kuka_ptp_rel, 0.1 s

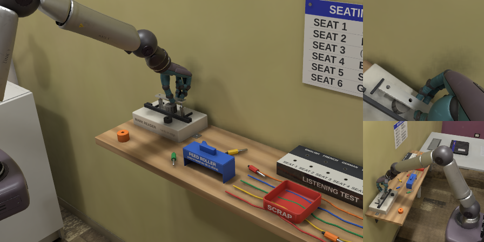R joints -2 34 -7 88 25 23 -30, 663 2 101, 0 -1 -100, 99 13 0, 15, tips 15 32 124, 24 61 126, 7 62 125, -10 40 59, -21 39 54. Torso joints 646. Base. Camera -115 -1101 701, 52 72 -45, 79 -61 -8

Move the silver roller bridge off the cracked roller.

PTP_REL {A1 3.06, A2 0.01, A3 1.38, A4 -0.16, A5 0.76, A6 0.57, A7 -2.62}
GRIP(0.0)
SET_ring({ring_x 0.1, ring_y 0.9, ring_z -0.6})
SET_little({little_x -0.4, little_y 1.0, little_z -1.2})
